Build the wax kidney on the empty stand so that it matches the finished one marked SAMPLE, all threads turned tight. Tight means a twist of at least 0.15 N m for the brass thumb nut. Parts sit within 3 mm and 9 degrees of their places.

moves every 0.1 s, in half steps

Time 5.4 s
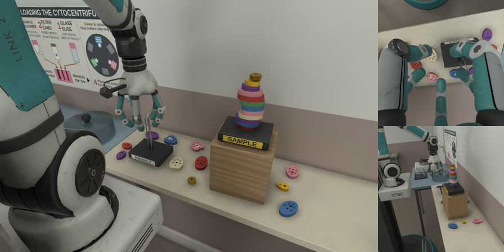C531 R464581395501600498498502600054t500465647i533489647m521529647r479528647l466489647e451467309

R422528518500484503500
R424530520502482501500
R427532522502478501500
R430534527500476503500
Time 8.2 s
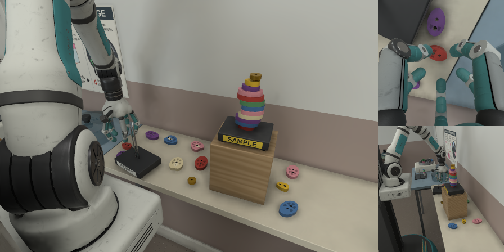C531 R434617433501600498451502587054t500465647i533489647m521529647r480529646l466489647e444481363

R509488502499482504500
R510490506498470509500
R512498510497460513500
R512500510496458515500
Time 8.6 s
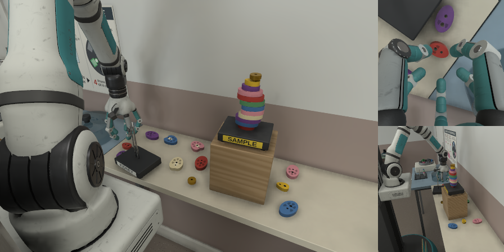C531 R436616434495600496434500575054t500465647i533489647m521529647r480529646l466489647e447482364

R509500511495460512500
R506500508496470507500
R505500507498482506500
hold
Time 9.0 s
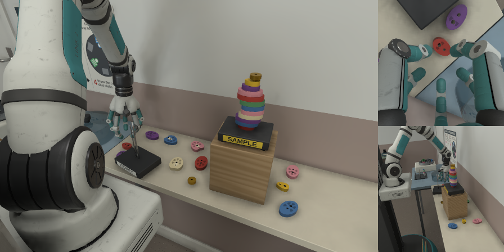C531 R438616437490599491419497558054t500465647i533489647m521529647r480529646l466489647e448484368

R504498498500498500500
hold
hold
hold
Rt500504502i499501502m499498502r501498502l502501502
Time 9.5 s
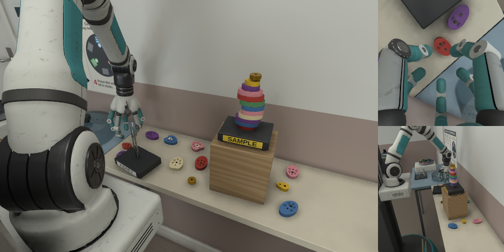C531 R438616437490599491418497558054t500465647i533489647m521529647r480529646l466489647e449484368

Rt500527500i497503506m499498506r503498506l499503506
Rt500546492i493506508m495494507r506495508l506507506
Rt500550484i496505506m494493506r505497507l507508505
Ri494504502r506495502l508506503
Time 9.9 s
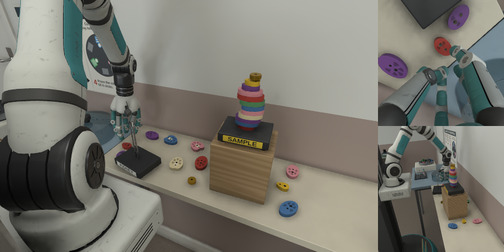C531 R438616437490599491418497558035t500514639i531494655m517525656r483527656l469496655e449484368

Rr504496500
Rt500506495i497501500m497497499l504502499
Rt500499500i496501497m497496496r502496497l506501495
Rt500491507i493500486m497495485r503494486l507499485
